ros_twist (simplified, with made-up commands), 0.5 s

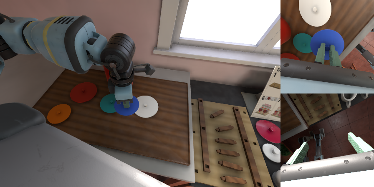R 328 -302 317, 0 0 -100, 1 -100 0, 110. L 420 184 157, 0 0 -100, -87 -50 0, 13. Base. Head 24 52. Camera 200 31 546, 56 25 -79, 41 -91 0

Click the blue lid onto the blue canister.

right_twist: {linear: {x: 0.000, y: 0.000, z: 0.000}, angular: {x: 0.00, y: 0.00, z: 0.00}}
right_gripper: {position: 0.110}
left_twist: {linear: {x: 0.103, y: 0.122, z: 0.149}, angular: {x: 0.00, y: 0.00, z: 0.00}}
left_gripper: {position: 0.010}
cmd_vel: {linear: {x: 0.000, y: 0.000}, angular: {z: 0.000}}
head: {pan: 0.00, tilt: 0.00}
